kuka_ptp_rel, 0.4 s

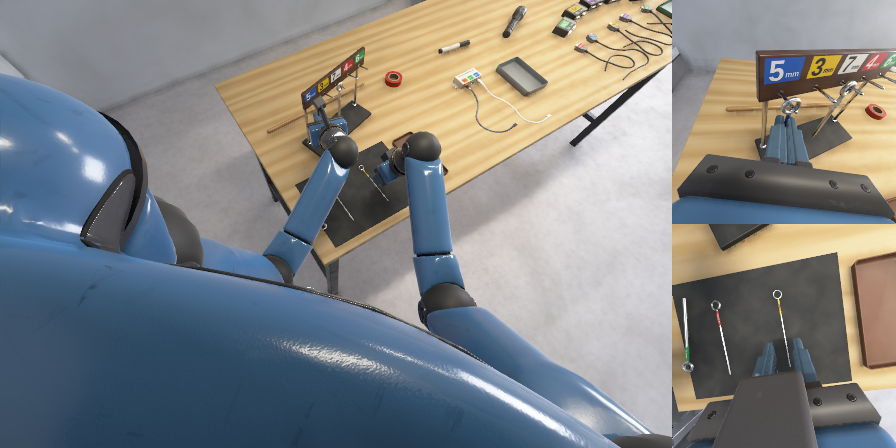R joints -29 24 83 10 -88 -26, 559 99 72, 20 31 -93, 84 -54 0, 26. L joints -4 7 100 132 62 52, 621 327 137, 67 61 -43, 68 -74 0, 3. Torso joints 671. Camera 85 25 772, 37 17 -91, 42 -91 0

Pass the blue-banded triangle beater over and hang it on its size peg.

L: PTP_REL {A1 1.33, A2 0.30, A3 -1.27, A4 0.44, A5 -1.60, A6 -0.16}
L: GRIP(0.0)
